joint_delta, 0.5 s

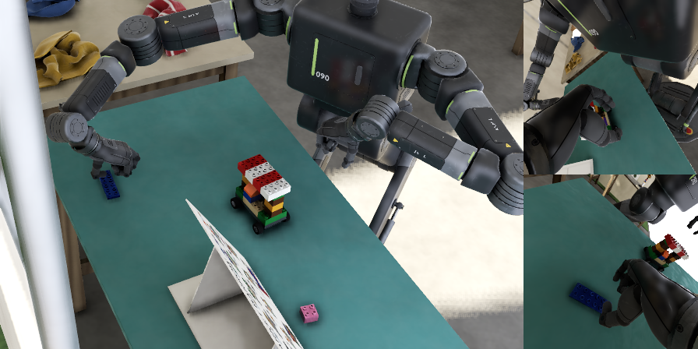R joints 74 50 -81 58 108 -106 -136, 444 -394 45, -1 0 -100, -82 57 1, 28, tips 16 17 106, 16 77 107, 6 43 74, -10 40 66, -21 39 59. L joints 87 52 -77 141 110 -65 -29, 220 81 203, 0 0 -100, 41 91 0, 44, tips 15 -17 124, 23 -76 126, 7 -77 125, -10 -40 66, -21 -40 59. Torso joints 260. Base. Camera 1445 511 1341, -65 -33 -69, -52 85 8

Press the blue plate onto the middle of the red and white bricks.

R498486500436480494449499t500499500i500499500m500500500r500500499l501500500 Lt500500500m500500500r500500500l500500500 B500500500
